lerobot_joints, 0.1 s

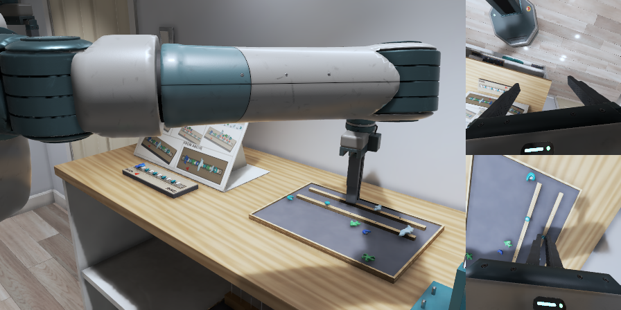R joints 89 65 -101 80 -88 78 -64, 613 -562 32, 0 0 -100, 98 -20 0, 12. L joints 115 54 -90 115 -68 101 -116, 503 285 303, 0 0 -100, 0 100 0, 128. Torso joints 704. Base. Camera -302 -592 456, 88 32 -34, 34 -94 -1
{"right_j1.pos": 89.1, "right_j2.pos": 64.9, "right_j3.pos": -101.0, "right_j4.pos": 79.5, "right_j5.pos": -88.1, "right_j6.pos": 78.0, "right_j7.pos": -63.9, "right_grip.pos": 10, "left_j1.pos": 114.6, "left_j2.pos": 53.7, "left_j3.pos": -90.3, "left_j4.pos": 115.1, "left_j5.pos": -68.4, "left_j6.pos": 101.2, "left_j7.pos": -116.4, "left_grip.pos": 100, "t1.pos": 704.4, "forward.pos": 0.0, "left.pos": 0.0, "turn_left.pos": 0.0}

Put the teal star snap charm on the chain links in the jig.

{"right_j1.pos": 89.5, "right_j2.pos": 65.0, "right_j3.pos": -100.8, "right_j4.pos": 79.7, "right_j5.pos": -88.0, "right_j6.pos": 78.4, "right_j7.pos": -63.9, "right_grip.pos": 0, "left_j1.pos": 114.6, "left_j2.pos": 53.7, "left_j3.pos": -90.3, "left_j4.pos": 115.1, "left_j5.pos": -68.4, "left_j6.pos": 101.2, "left_j7.pos": -116.4, "left_grip.pos": 100, "t1.pos": 704.4, "forward.pos": 0.1, "left.pos": 0.0, "turn_left.pos": 0.0}
